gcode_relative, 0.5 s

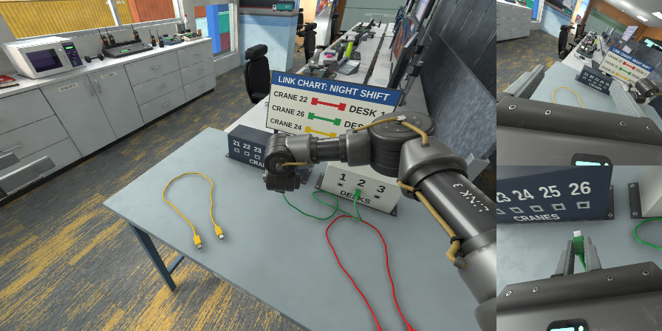R 674 -186 926, 68 -26 -69, -37 -93 -2, 17. L 467 363 1212, 89 -44 -7, -42 -89 19, 110. Base. Camera 135 -7 1451, 76 -7 -64, -10 -100 0

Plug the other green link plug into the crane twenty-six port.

T1 G91 G1 X23.9 Y-16.2 Z-4.1 A0.0 B0.0 C-10.0 S0.0
